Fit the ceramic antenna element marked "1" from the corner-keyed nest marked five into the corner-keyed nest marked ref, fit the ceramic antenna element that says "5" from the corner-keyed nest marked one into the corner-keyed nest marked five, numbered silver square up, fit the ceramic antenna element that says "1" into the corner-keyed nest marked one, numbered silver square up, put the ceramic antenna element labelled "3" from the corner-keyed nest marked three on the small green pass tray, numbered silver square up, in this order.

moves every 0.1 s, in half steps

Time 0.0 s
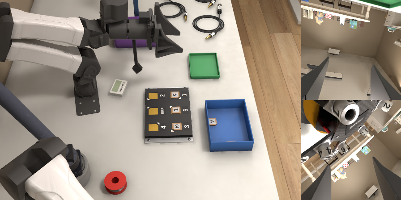C547 R528691322575543551478444580075 L516688483599513507494498600075

L500500500500500500492
L499496488500500507500
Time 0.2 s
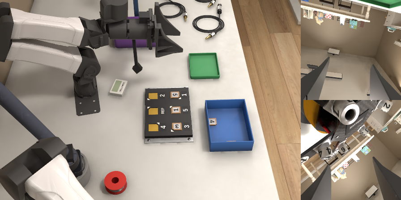C547 R528691322575543551477444580075 L516688483599513507494498600067

L500492471498500518485
L499496445498500536500
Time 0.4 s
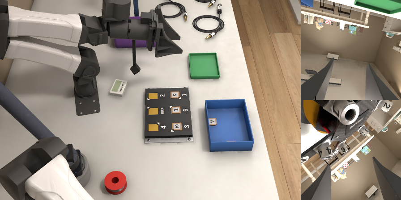C547 R528691322575543551477444580075 L515689479597522506494499600058

L496506420496500554492
L491520402498502564500
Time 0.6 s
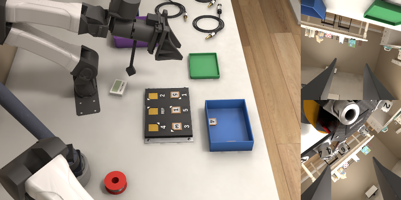C547 R528691322575543551477444580075 L515690470591542504496500600050

L487536400499500566492
L485546404500500563500
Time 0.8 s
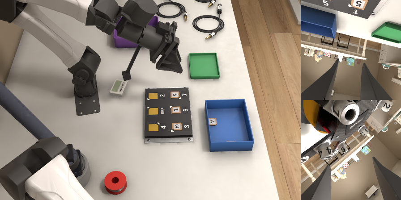C547 R528691322575543551478444580075 L513694460579561503497500600042

L488546411501500558500
L490546422499500549500
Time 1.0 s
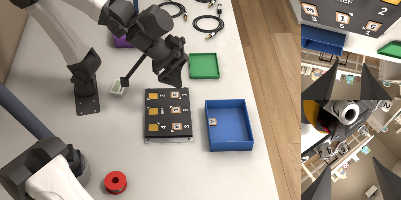C547 R528691322575543551478444580075 L512699451566575502498499600042

L492544435498502540500
L494540456498502526500
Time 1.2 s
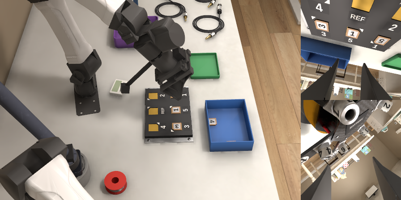C547 R528691322575543551477444580075 L511703446556583501499500600042

L496536476497500514497
L498526489
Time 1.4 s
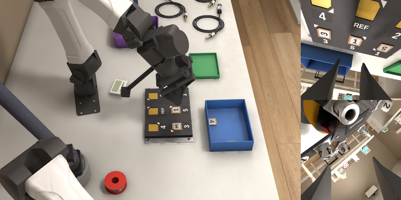C547 R528691322575543551477444580075 L511706444554584501499500600039

hold
hold
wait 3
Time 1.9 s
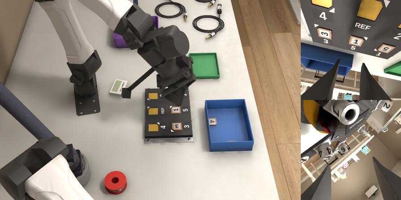C547 R528691322575543551478444580075 L511706444554584501499500600039

L495520496501504504500
L494530499503504505500
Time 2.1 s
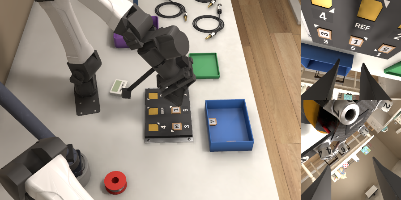C547 R528691322575543551477444580075 L511707444554584501499500600039

L496536501503506505500
L497538499503506505500
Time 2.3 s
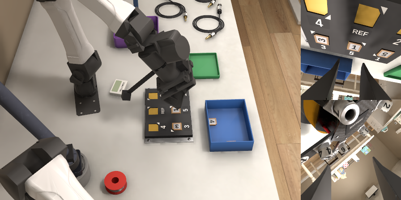C547 R528691322575543551477444580075 L511710445553585502500498600039

L499538498
L499536498502504503500
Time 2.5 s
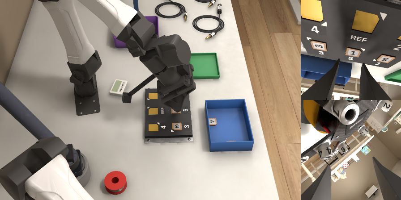C547 R528691322575543551478444580075 L511713445552586502501497600039

L497530499502504503500
L497526499
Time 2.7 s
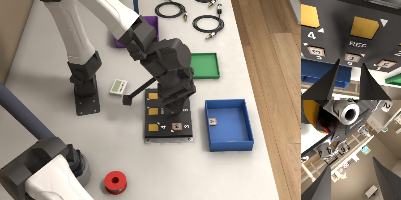C547 R528691322575543551478444580075 L511715445551586502502496600039

L498520497
L498518497501502502480
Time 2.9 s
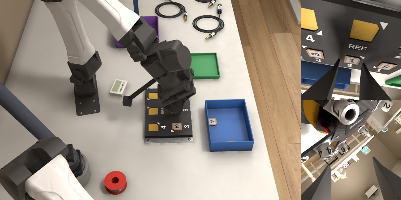C547 R528691322575543551478444580075 L511716445551586502502496600039

hold
L496516498
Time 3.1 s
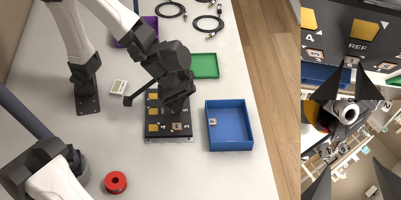C547 R528691322575543551477444580075 L511716444552586503502496600024

L494516499499502503492
hold
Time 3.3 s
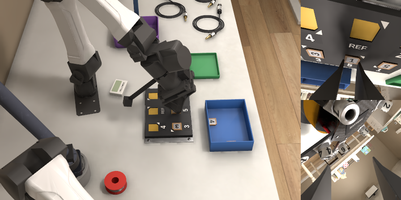C547 R528691322575543551477444580075 L511716445552586502502496600024

hold
L492484498500500500500
L482454502502500499500
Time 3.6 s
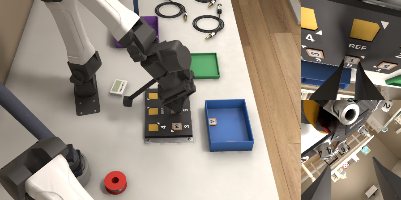C547 R528691322575543551477444580075 L511715445552586503502496600024

L448450506505500504500
L424466506508500509500
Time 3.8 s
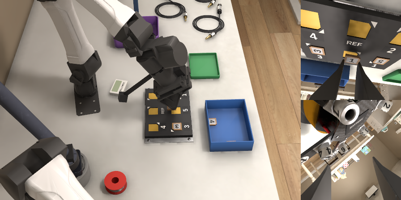C547 R528691322575543551478444580075 L506711445550587504502494600024

L421488505507498510500
L436508505506498508500
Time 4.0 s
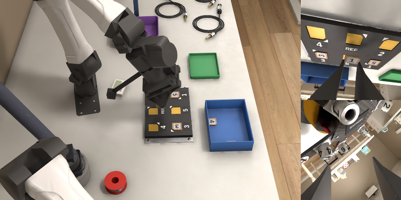C547 R528691322575543551477444580075 L499709445547588505503492600024

L458524507506498505500
L481530504505498504500
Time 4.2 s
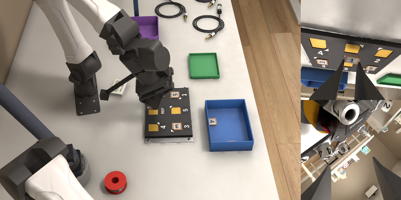C547 R528691322575543551478444580075 L495711445545589506503491600024

L492522503
hold
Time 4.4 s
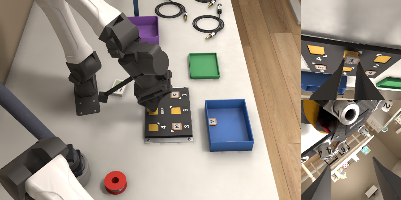C547 R528691322575543551477444580075 L494713445544589507503491600024

hold
hold
L502510506503498498500
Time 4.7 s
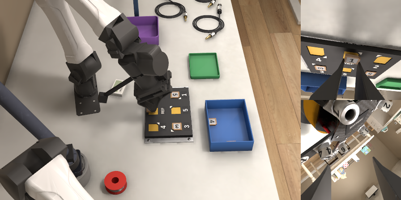C547 R528691322575543551477444580075 L494713445544589507503491600024

L505514511
L506516508503500498500
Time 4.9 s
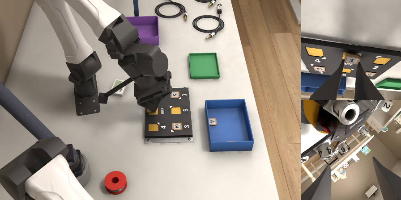C547 R528691322575543551477444580075 L494714446545589508502490599024

L507514503
L507508493501500497500
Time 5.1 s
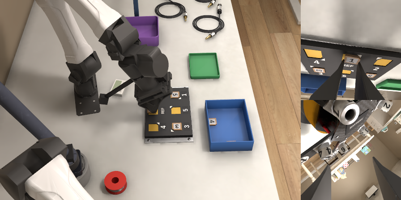C547 R528691322575543551478444580075 L494715446545589508503490599024

L511502485499498496500
L514502485
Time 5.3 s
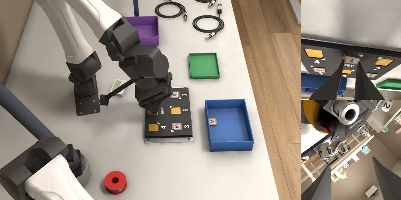C547 R528691322575543551477444580075 L495715445546588508502490599024

L519502485
L525502490496500498500
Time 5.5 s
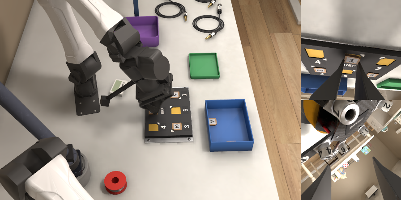C547 R528691322575543551478444580075 L495715445546589509502489599024

L532504493494502495500
L526504492489500488500
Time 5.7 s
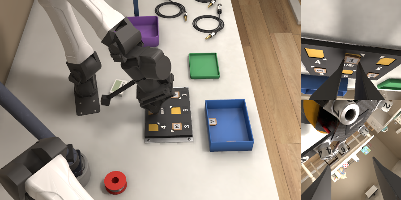C547 R528691322575543551477444580075 L496715445544589508503490599024

L520506491488498479500
L513508494488496475500
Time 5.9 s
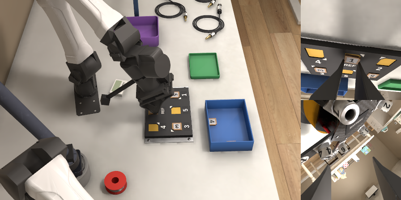C547 R528691322575543551477444580075 L496715445547588506503492600024

L508508497489498476500
L507508500491498484500
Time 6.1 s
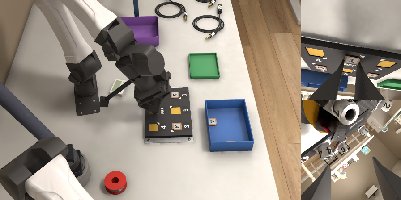C547 R528691322575543551477444580075 L495716445552585503502495600024

hold
hold
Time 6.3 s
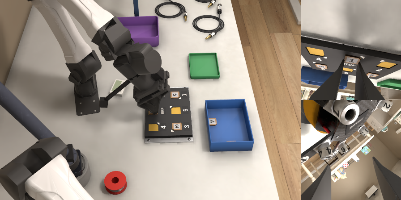C547 R528691322575543551478444580075 L496716445554584502502497600024

L506506498499498496516
hold
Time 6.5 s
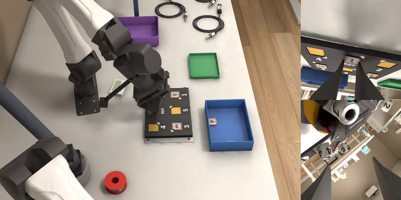C547 R528691322575543551477444580075 L495716445554584502502497600028

hold
hold
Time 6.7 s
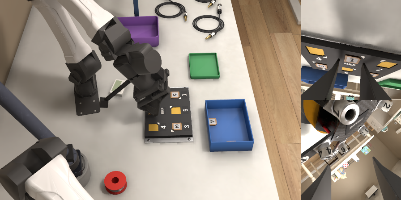C547 R528691322575543551477444580075 L496715445555584501502497600040

L504502499
L503478505501494497500
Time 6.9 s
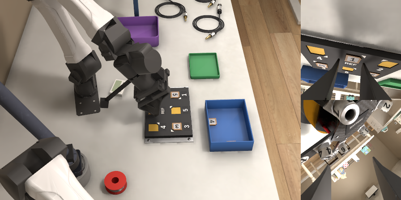C547 R528691322575543551478444580075 L496715444555584501502497600040

L505452511500484500500
L514446517501460502500
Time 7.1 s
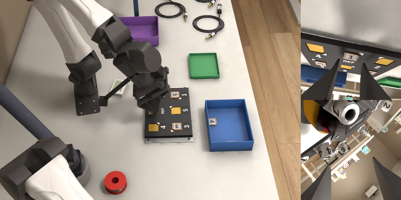C547 R528691322575543551477444580075 L495713446553585504498496600040

L527458522502438503500
L529472531502424506500
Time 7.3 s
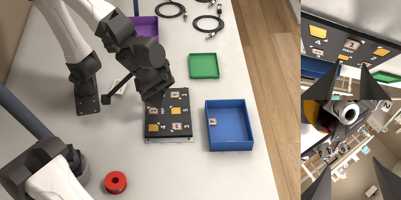C547 R528691322575543551477444580075 L498708447551585514479496598040

L526478535501418504500
L525484534501418504500
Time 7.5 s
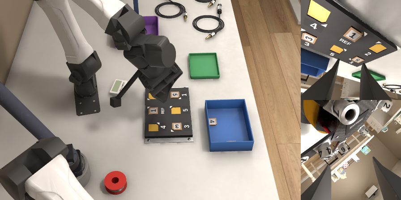C547 R528691322575543551478444580075 L500706451543586527453496588040

L529490531501418504500
L528498530498420504500
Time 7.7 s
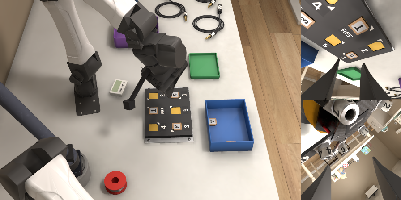C547 R528691322575543551477444580075 L502705453533587537431495572040

L525504529497420502500
L521510527495422503500
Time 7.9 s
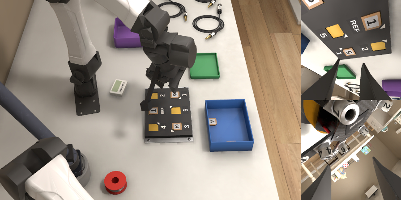C547 R528691322575543551478444580075 L505705456521587544414495551040

L520512523495426503500
L520516518495434503500
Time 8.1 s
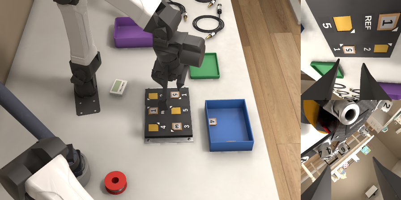C547 R528691322575543551477444580075 L506707459509588546404495528040

L516520513497446502500
L510526508496466501500
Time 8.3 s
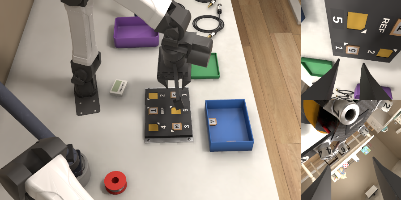C547 R528691322575543551477444580075 L508708460500589546401495509040

L506530501496482501500
L502524499
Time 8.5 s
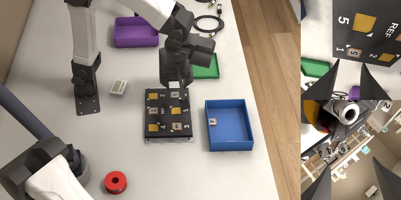C547 R528691322575543551477444580075 L509710461498589545400496503040

L497518499499496503500
hold
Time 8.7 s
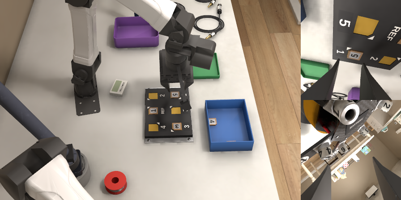C547 R528691322575543551477444580075 L509711461497589545400496502040

hold
L493514507502500503500
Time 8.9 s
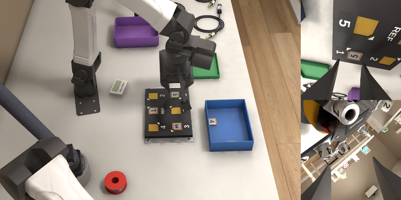C547 R528691322575543551477444580075 L509712461497589545400495502040

L489520512505500504500
L490524514508500504500
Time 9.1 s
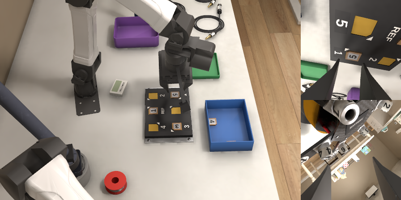C547 R528691322575543551478444580075 L508713461496589546400495502040

L493524512
L497522509
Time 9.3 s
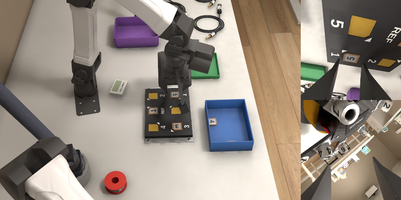C547 R528691322575543551477444580075 L508714462495588548400493502040

L499518506503500501479
hold
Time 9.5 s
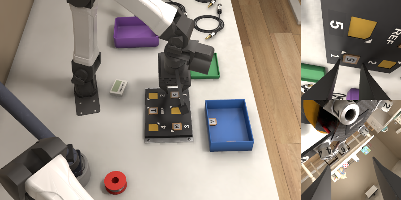C547 R528691322575543551478444580075 L508715462496588548400494503027

L496514508
L496514508
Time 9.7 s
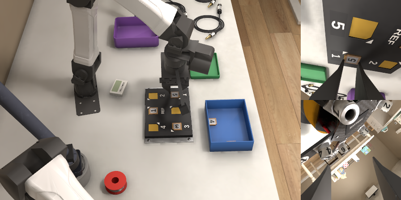C547 R528691322575543551477444580075 L508715462496588548400494503024

hold
L497514507501500502492
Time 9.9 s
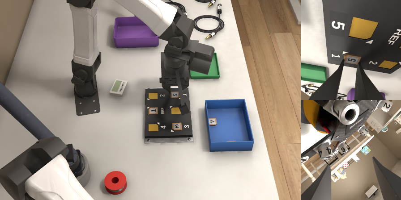C547 R528691322575543551478444580075 L508715462496588548400494503024

hold
hold
L498480504502506499500
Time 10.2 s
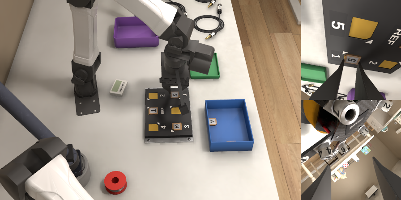C547 R528691322575543551477444580075 L508715462496588548400494503024

L500450500501516497500
L505448494499540496500
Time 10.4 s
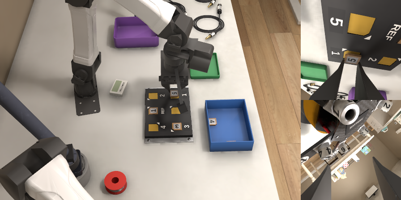C547 R528691322575543551478444580075 L507712462497588548400493507024

L513464487497562492500
L511478480494576492500
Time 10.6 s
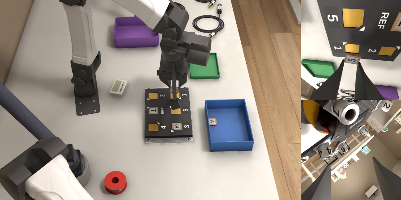C547 R528691322575543551477444580075 L508708461509588546404496526024

L504486481495578496500
L503490479496578498500
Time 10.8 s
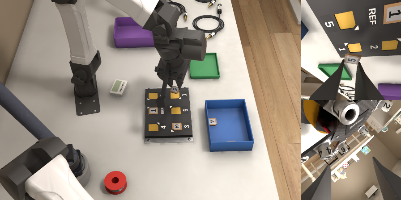C547 R528691322575543551478444580075 L509707459521589540414498551024

L501492477496580498500
L504492481495578496500
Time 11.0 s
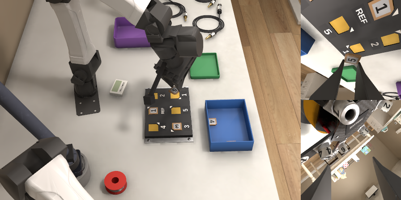C547 R528691322575543551477444580075 L509707457531589533430498571024

L503492483495578496500
L505492482496578498500
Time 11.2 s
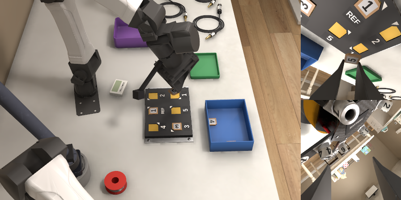C547 R528691322575543551478444580075 L510706455538590522451499587024

L505492482496578498500
L505494482494578499500
